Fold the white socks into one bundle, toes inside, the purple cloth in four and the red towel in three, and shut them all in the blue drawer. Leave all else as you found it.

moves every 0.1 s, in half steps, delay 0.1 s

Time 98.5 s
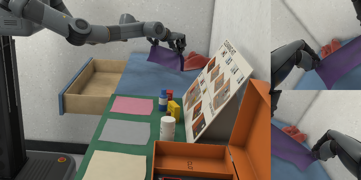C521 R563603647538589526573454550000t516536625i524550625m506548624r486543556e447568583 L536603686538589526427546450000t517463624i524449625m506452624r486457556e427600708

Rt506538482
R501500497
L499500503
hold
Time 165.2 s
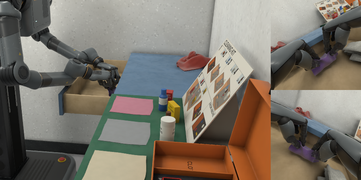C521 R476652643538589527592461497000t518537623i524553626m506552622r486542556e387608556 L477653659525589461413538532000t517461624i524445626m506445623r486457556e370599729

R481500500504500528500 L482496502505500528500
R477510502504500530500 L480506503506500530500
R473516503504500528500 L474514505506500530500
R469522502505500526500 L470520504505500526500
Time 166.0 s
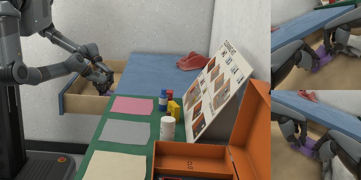C521 R463659644505594533600496495000t518537623i524553626m506552622r486542556e385607555 L465659660493594467406504533000t517461624i524446626m506445623r486457556e374595736

R479512501501500504500 L478512504
R487508500 L486506503501500502500
R494504500
hold
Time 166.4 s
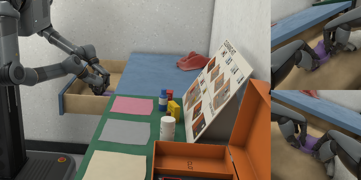C521 R459661645503594533600498495000t518537623i524553626m506552622r486542556e383607555 L461661661491594468406502533000t517461624i524446626m506445623r486457556e372595736

hold
Lt505466483
Rt502523490i499487494m500496497r500500502 Lt503476489i499514495m500506497r500501502
Rt500504498i500503499m500507501r500498506 Lt501496497i500499498m500495500r500502506
Rt499490500i501513500m500515502r500499507 Lt500511499i501488499m500488502r500501507
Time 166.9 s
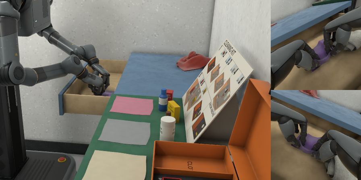C521 R459661645503594533600498495000t518537623i524553626m506553622r487542557e383607555 L461661661490594468406502533000t517461624i524445626m506445623r487458557e372595736

Rt499486501i501515499m500515502r500500507 Lt500514500i501486498m500487502r500500507
Rt499484501i501514499m500513501r500499505 L500500500t500516501i501486499m500490502r500501505
Rt500493501i501506500m500505501 Lt500507501i501494500m500496501
Rt500499500i500501500m500500501 Li500499500r500501502
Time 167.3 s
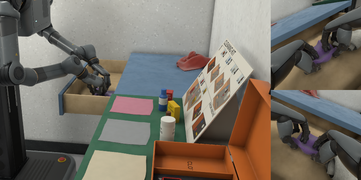C521 R459661645503594533600498495028t517525623i525568624m506570624r487541566e383607555 L461661661490594468406501533027t517475624i526431624m506431625r487459565e372595736

Rm500498500 Lt500499500m500501500
hold
Li500501500
R496500499499500503500 L494500500501500502500
R487498500 L487500500
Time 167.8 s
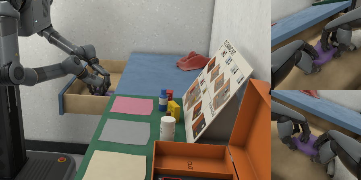C521 R458661645502594533600499495026t517525623i525568625m506568624r487540566e383607555 L460661661490594469406501533026t517475624i525432624m506432625r487460567e372595736

R476498504502500506500 L477498502499500504500
R470496504503500508500 L470494504501500508500
R471484502502500506500 L470484504
R477470502499500504500 L477470502501500504500
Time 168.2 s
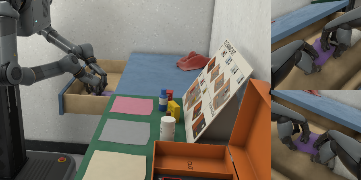C521 R453659645499594534600503495026t517525623i525568625m506568624r487540566e380607554 L454659662486594469406497533026t517475624i525432624m506432625r487460567e369592738

R492450501498498501500e507496489 L492448501
R507430495499498496500e517494488 L507430502501500497500
R520420485494498494500e521494488 L522422509504498492500
R529420475488498491500e530492488 L534420520506496487500
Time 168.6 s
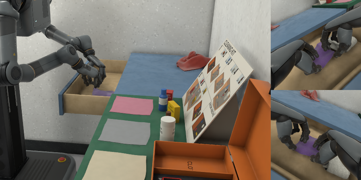C521 R453645644500595532600501496026t517525623i525568625m506568624r487540566e382606552 L455645663489595470405499532026t517475624i525432624m506432625r487460567e368589741

R537420461483496489500 L546420528511492483500
R544424451480494486500 L554424538514488480500
R549430447480494486500 L561428540514488480500
R547434445481494488500 L568434538515488482500
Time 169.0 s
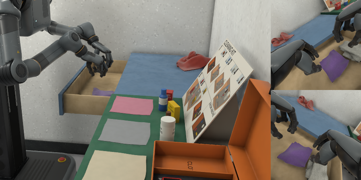C521 R463628633509598519600491501026t517525623i525568625m506568624r487540566e390603547 L467628671504598479404509525026t517475624i525432624m506432625r487460567e371588743

R543448447484494491500 L579446532512486485500
R541462447489492493500e525472462 L588458526509486488500
R539470448492490496500e519468457 L595466522507486491500
R539472448493490498500e513466459 L598470521507486491500
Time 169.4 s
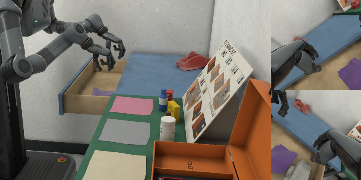C521 R472619621513599511599486508026t517525623i525568625m506568624r487540566e395597539 L487619678514598488403516516026t517475624i525432624m506432625r487460567e385592741

R539476448495490498500e509466461 L600470520506486492500
R536476447494490496500 L601470522506484494500
R536476447492490496500 L600470520506484494500
R537476449495490498500 L598470519506486492500e580494480
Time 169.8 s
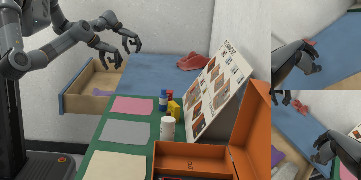C521 R481613610515599507597484516026t517525623i525568625m506568624r487540566e397589531 L509612683520598494402520506026t517475624i525432624m506432625r487460567e404594737

R535476449495492498500 L594472520506486492500e576488480
R532478453495492498500 L587474518506488494500
R524484466497494497500 L564480514504490494500
R514488478497496499500 L541488509503494497500
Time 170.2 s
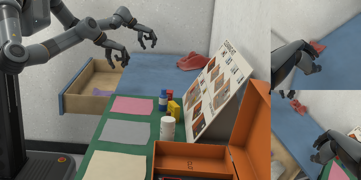C521 R488609600516599505596483523026t517525623i525568625m506568624r487540566e397582525 L528607686525597500403524498026t517475624i525432624m506432625r487460567e419592732

R505492490 L518496504
hold
R500500500 L498500501
hold
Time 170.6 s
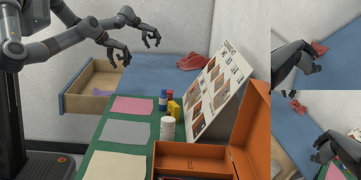C521 R489608598516599504596483524026t517525623i525568625m506568624r487540566e398581524 L531606687525597501403525497026t517475624i525432624m506432625r487460567e421591731

B501500500
B509500500
B520500500
R504504501500500500500 L506504500500500500500 B526500497
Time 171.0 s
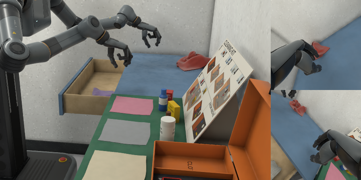C521 R492607599517598504595483525026t517525623i525568625m506568624r487540566e403581524 L533605688526597501403526496026t517475624i525432624m506432625r487460567e424591732

R508506499 B520500494
L502502499
hold
hold
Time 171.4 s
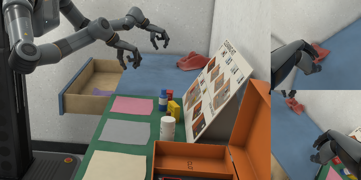C521 R498609597516599504596483523026t517525623i525568625m506568624r487540566e406581523 L541606685525597501403525498026t517475624i525432624m506432625r487460567e431591730

hold
hold
hold
hold
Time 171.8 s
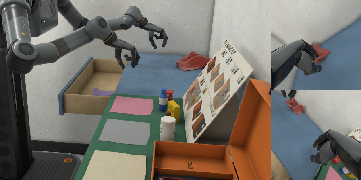C521 R498608597516599504596483524026t517525623i525568625m506568624r487540566e407581523 L540607686525597501403525497026t517475624i525432624m506432625r487460567e430591730

hold
hold
hold
L516508498501496502500t500499500m500501500
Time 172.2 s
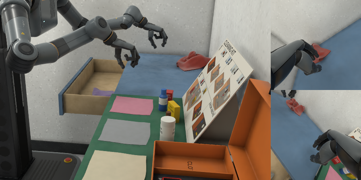C521 R498608598517599504596483524026t517525623i525568625m506568624r487540566e407581523 L540606686525597501403525497026t517475624i525432624m506432625r487460567e430591731

L531516498499492504500t501492498i500503499m500504498r500500499
L553526494499484509500t500497500i500502500m500503500r500499500
L573538491498478513500t500493499i500503500m500503499r500500499
L590544490497476516500t501485496i499507499m500507498r500500497
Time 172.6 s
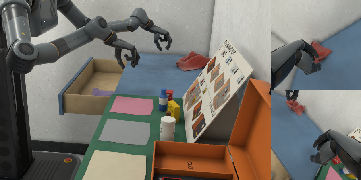C521 R498608598517599504596483524026t517525623i525568625m506568624r487540566e407581523 L551612685518598503403519486019t517470623i525434624m506435624r487459566e440590722

L594548490496474514500t500501500i500499500m500501500r500501500
L592546491496474514500i500499500m500498501r500500501
L586546491496476512500i500497501e579440417
L572544494497478510500e567436419
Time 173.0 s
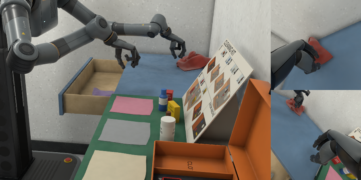C521 R498608597517599504596483524026t517525623i525568625m506568624r487540566e407581523 L570623683506600502406506468018t517470623i525435624m506436624r487460566e459580704

L554544498498482507500e551440416
L531542498499490503500
L513540500
L503532501
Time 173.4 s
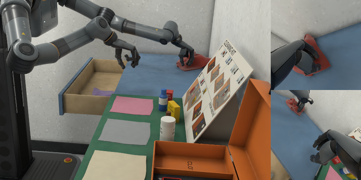C521 R498608597517599504596483524026t517525623i525568625m506568624r487540566e407582523 L578633683501600501409502460019t517471623i525435625m506435624r487460566e466571689

L500522500
L495512491
L485508480500502500500
L471508466500506500500t500501501
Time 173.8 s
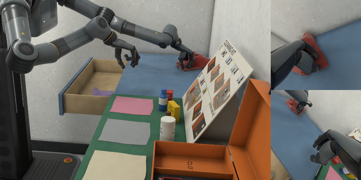C521 R498608597517599504596483524026t517525623i525568625m506568624r487540566e407582523 L577635681502600501408503460018t517470623i525435625m506435624r487460566e465573689

L457508451500508500500t500502501
L450508441501510502500t500503501
L448508436499512503500t500504501
L447508434499512503500
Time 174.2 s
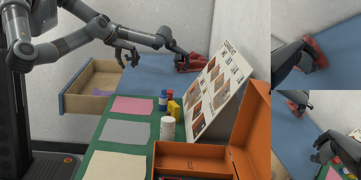C521 R498608598517599504596483524026t517525623i525568625m506568624r487540566e407582523 L567634669503600501406503467018t517469623i525435625m506435624r487460566e459583694

L448510436501510502500t500504501m500500501
L447510434501510502500t500504501
L445510434499510503500t500505501e475524502
L445510434499510503500
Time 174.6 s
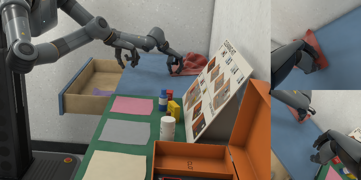C521 R498608597517599504596483524026t517525623i525568625m506568624r487540566e407581523 L556634654503600501403503475019t516470623i525435625m506435625r487460566e453589695

L448510436501512502500t501505501
L448510438501512502500
L452510441499510503500
L460510453499508503500m500500499
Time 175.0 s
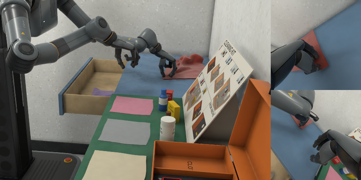C521 R497608597517599504596483524026t517525623i525568625m506568624r487540566e407581523 L545634641503600500402503482020t516471624i525435625m506435625r487460566e449593693

L472510469
L486502486500502500500t501504501
L494490496
L498470511500502500500
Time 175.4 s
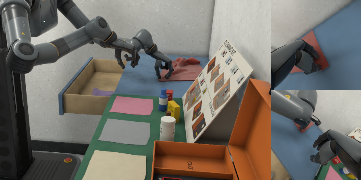C521 R498608597517599504596483524026t517525623i525568625m506568624r487540566e407581523 L542633637503600500401503485022t517474624i525435625m506435624r487460566e448594692

L500454525499504498500t500501500
L502452548501508496500t500498499e498496547
L502456571502512493500t499497499
L502462584502514493500
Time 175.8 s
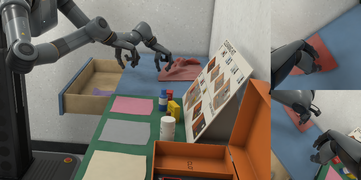C521 R498608597517599504596483524026t517525623i525568625m506568624r487540566e407581523 L542623647506600501401507490022t517473624i525435625m506435624r487460566e447594702

L503466588500516494500
L504468590499516492500t500499500
L504468590501516491500
L503468586501514491500
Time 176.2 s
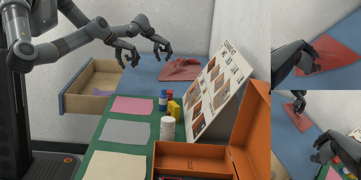C521 R498608597517599504596483524026t517525623i525568625m506568624r487540566e407581523 L543616667513599500401513503020t517472624i525435625m506435624r487460566e441593718

L502472578500512494500e475482562
L502480559499510496500
L502486535499506496500
L502494516
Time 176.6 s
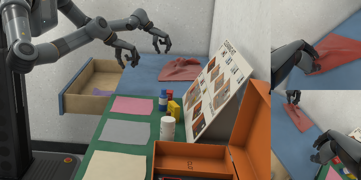C521 R498608598517599504596483524026t517525623i525568625m506568624r487540566e407582523 L544611680517599498402517510020t517472624i525435625m506435624r487460566e436590728

L499498504500502500500
hold
hold
R501500497 L506506511501500502500
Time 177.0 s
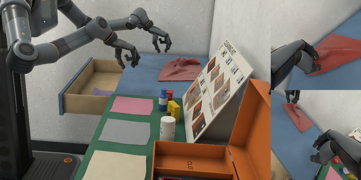C521 R498608597517599504596483524026t517525623i525568625m506568624r487540566e407582523 L544611681517598498402517511020t517472624i525435625m506435624r487460566e436589728

R501498491 L514512523501500504500
R503498484 L527520541500502506500
R505498479 L537530557501506508500
R506498475 L543536568501506510500
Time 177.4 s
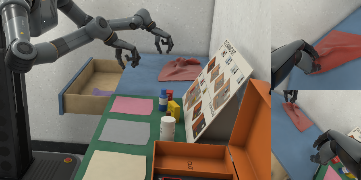C521 R498608594517599504596483524026t517525623i525568625m506568624r487540566e405580522 L549616689512599498402512513020t517472624i525435625m506435624r487460566e438587729

R505496473 L544538571501506510500
R505496473 L544538571501506510500
R506496475 L540538565501506508500
R503498480 L531540551502504506500
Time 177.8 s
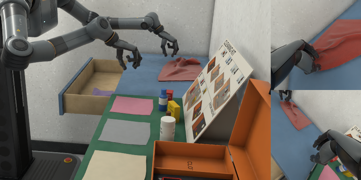C521 R500607589516599504596483524026t517525623i525568625m506568624r487540566e403577519 L558624704504600499402504518020t517472624i525435625m506435624r487460566e445581728

R502498487 L520540533501502504500
R500500494 L510538516
L502534506
L498528501
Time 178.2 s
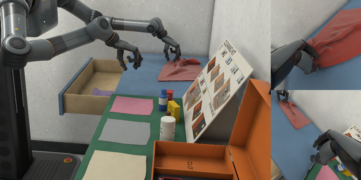C521 R500607587517599504596483524026t517525623i525568625m506568624r487540566e402576518 L561633709502600499402502519020t517472624i525435625m506435624r487460566e448581726

R500500500 L497518499
L486514503501498502500
L472512504501494502500m500499501
L450512507501486502500m500500501
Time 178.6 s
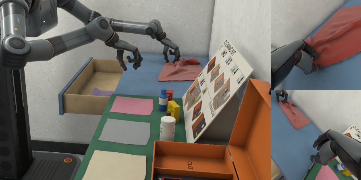C521 R500607586517599504596483524026t517525623i525568625m506568624r487540566e402576518 L559634709504600500402504517021t517472624i525434625m506435624r487460566e445582727

L429512510501480502500m500500501
L417512510499478504500
L412512508499478504500i500501500
L413514494499476504500m500501501
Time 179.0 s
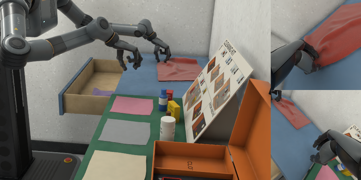C521 R500607587517599504596483524026t517525623i525568625m506568624r487540566e402576518 L543634711504600500400504502021t517472624i525434625m506434625r487460566e430589734

L416514483499474504500e432524511
L417514470499472504500
L418514461499472504500i500502500
L426514452499472504500m500501500
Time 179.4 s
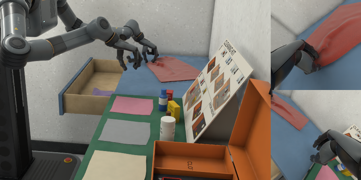C521 R500607587517599504596483524026t517525623i525568625m506568624r487540566e402576518 L525634705505600500402505482020t517472624i525435625m506434625r487460566e416594734

L430514446499472504500
L438514437499472504500i500501499m500502500
L444514431499472504500
L450514424499472504500m500501500
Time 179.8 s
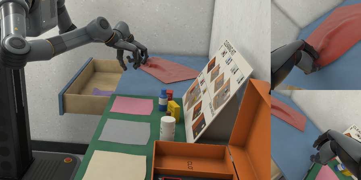C521 R500607587517599504596483524026t517525623i525568625m506568624r487540566e402576518 L512634692504600501408505461019t517472624i525436624m506435625r487460566e410601726

L453512421499472504500e505526447
L459512419499472504500
L463514420499472504500i500499501
L468512416498474505500m500500501
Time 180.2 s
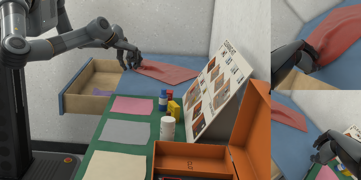C521 R500607587517599504596483524026t517525623i525568625m506568624r487540566e402576518 L504634675504600503418504443019t517471624i525436624m506436624r487460566e412607714

L471512413497474503500
L478514412499474503500m500500501
L480514414499474504500e524506424
L485514416499476504500e525500426
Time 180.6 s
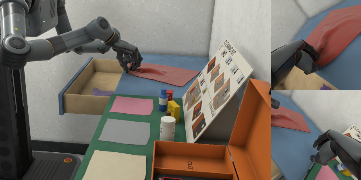C521 R500607587517599504596483524026t517525623i525568625m506568624r487540566e402576518 L499634657503600503431504428020t517471624i525435625m506435625r487460566e417609697

L489514421497478503500e520498429
L491514439497484503500
L495510461499490503500
L498500482
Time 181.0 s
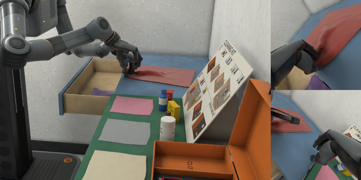C521 R500607587517599504596483524026t517525623i525568625m506568624r487540566e402576518 L498634644503600503440504420020t517471624i525435625m506435625r487460566e421609685

R503500501 L500488494497500503500
R507500508500502500500 L508470506498506501500
R512500517500504500500 L515456514500512500500
R522502526500508500500 L526458525501522497500
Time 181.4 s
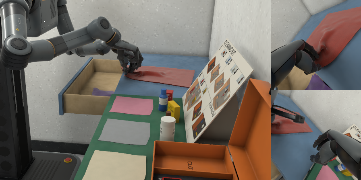C521 R501607588517599504596483522026t517525623i525568625m506568624r487540566e404578520 L499628645502600503437504423020t517471624i525435625m506435625r487460566e423608685

R529502534499510498500 L537468534503530497500
R534502541499510498500 L543474538505534496500m500500499
R534500543501512497500 L544478540504534494500
R534500543501512497500 L542478540502534495500e511490562
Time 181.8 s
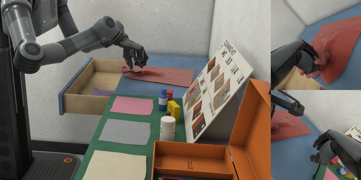C521 R508607597518598503597482514026t517525623i525568625m506568624r487540566e414584528 L508622653506600505420508441020t517471624i525435625m506436624r487460566e426607696

R532502544499512498500 L542478540502536495500
R532502544499512498500 L544478540502536493500
R534502541499512498500 L544478540502536493500
R534502541500512500500 L542478540502536493500
